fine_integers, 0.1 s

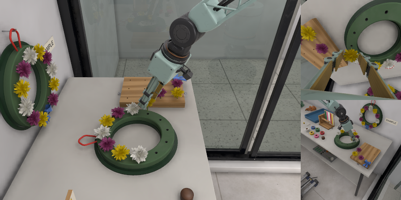R 834 -516 89, 35 -23 -91, 54 84 0, 58. Base. Camera 812 238 655, 2 -80 -61, -100 -2 -1
83407,-51567,8860,7740,26118,-1670,5780,0,0,0

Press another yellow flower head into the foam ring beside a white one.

83406,-51567,7260,7738,26119,-1668,5644,-3,0,0
